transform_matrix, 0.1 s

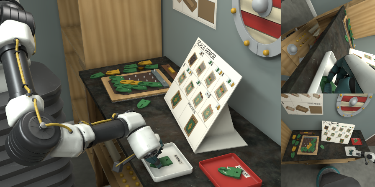R 346 -348 9, 50 -3 -86, 17 98 6, 0, tips 17 37 105, 19 55 107, 7 44 68, -10 40 61, -21 40 55. Base. Camera -180 -1182 748, 44 78 -44, 86 -51 -4
matrix: -0.847 0.170 0.504 0.346 0.178 0.983 -0.032 -0.348 -0.501 0.062 -0.863 0.009; gripper: 0.000; thumb: 0.017 0.037 0.105; index: 0.019 0.055 0.107; middle: 0.007 0.044 0.068; ring: -0.010 0.040 0.061; little: -0.021 0.040 0.055
base: 0.000 0.000 0.000

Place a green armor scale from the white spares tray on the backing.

matrix: -0.847 0.170 0.504 0.346 0.178 0.983 -0.032 -0.348 -0.501 0.063 -0.863 0.011; thumb: 0.018 0.042 0.103; index: 0.020 0.051 0.105; middle: 0.007 0.044 0.066; ring: -0.010 0.040 0.060; little: -0.021 0.040 0.053
